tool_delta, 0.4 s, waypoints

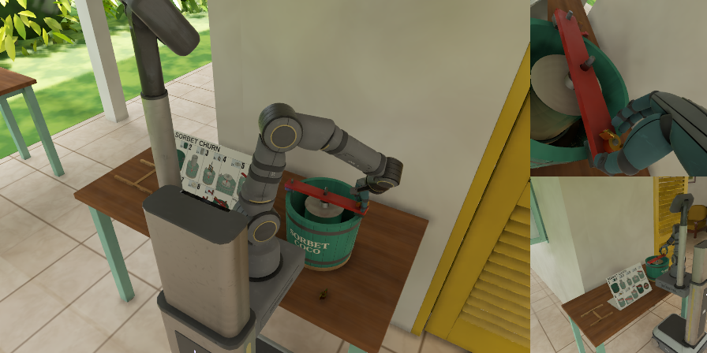R 293 731 872, 0 100 0, -5 0 100, 39, tips 13 13 105, 18 65 105, 4 65 105. Base. Camera 1700, 0 59 81, 100 -1 0

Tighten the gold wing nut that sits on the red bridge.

R500502500500500536487t499508500i500494500m500494500 B500499500
